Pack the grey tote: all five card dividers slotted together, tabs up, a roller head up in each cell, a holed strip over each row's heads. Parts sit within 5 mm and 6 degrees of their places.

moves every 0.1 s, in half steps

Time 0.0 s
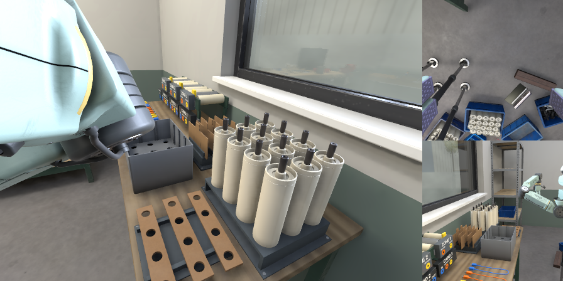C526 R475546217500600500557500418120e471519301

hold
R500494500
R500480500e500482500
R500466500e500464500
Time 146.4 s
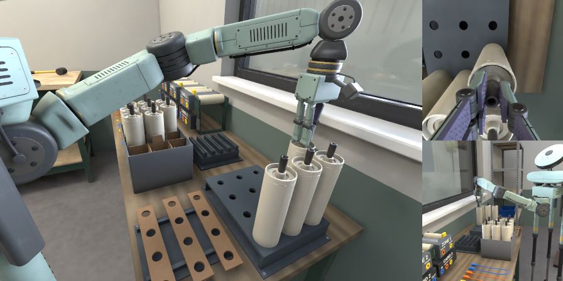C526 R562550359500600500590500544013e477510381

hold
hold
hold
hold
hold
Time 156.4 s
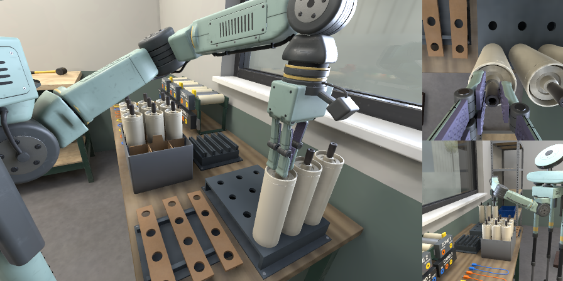C526 R538550327500600500590500544013e472508386

hold
hold
hold
hold
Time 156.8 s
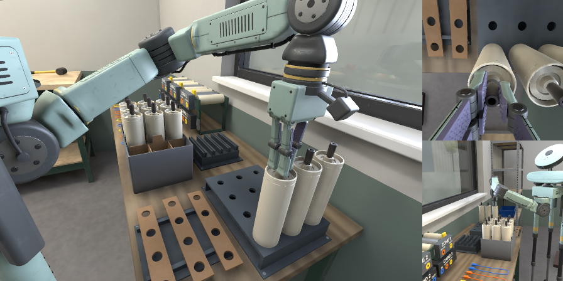C526 R538550327500600500590500544013e472508386

hold
hold
R500480500
R500456500
R498426499
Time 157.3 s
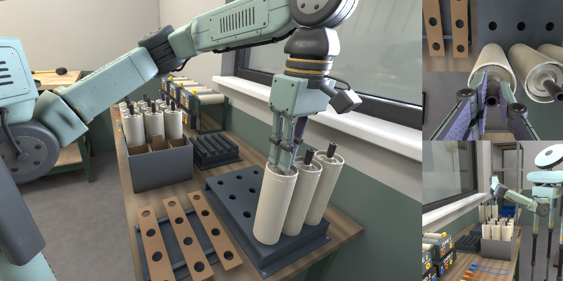C526 R538548327500600500590500544013e472506385

R492408503
R475412516
R454428530
R434450543
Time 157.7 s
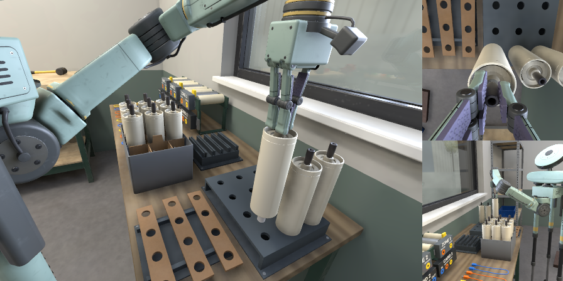C526 R534530329500600500590500544013e466499384

R421468551
R413476555
R410480556
R412480556
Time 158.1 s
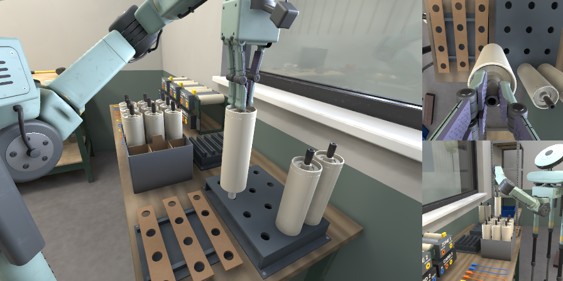C526 R515523342501600500590499544013e450498394

R414480557
R412478556
R410480556501500503500e416510530
R412480556e401496518
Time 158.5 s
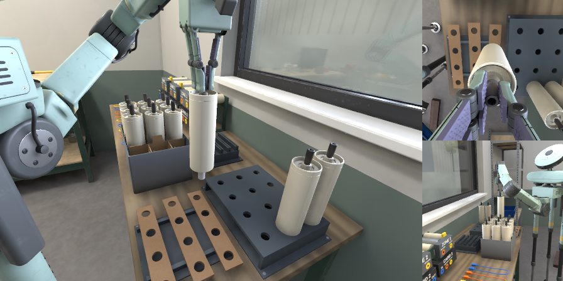C526 R496518354500600500590500544013e433500402

R412478556e386486508
R412478556e377480496
R412480556e373480484
R410482556e373482473
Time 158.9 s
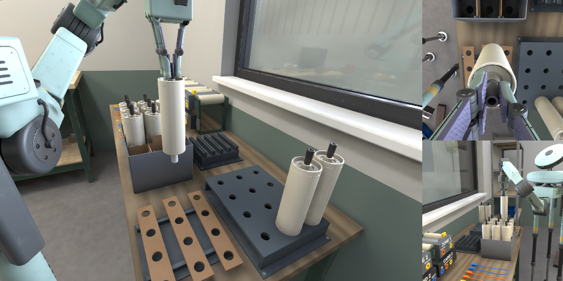C526 R480515364500600500590500544013e407497402

R412484556e377486464
R412488556e380490454
R413496555e389496449
R421502549e404502453
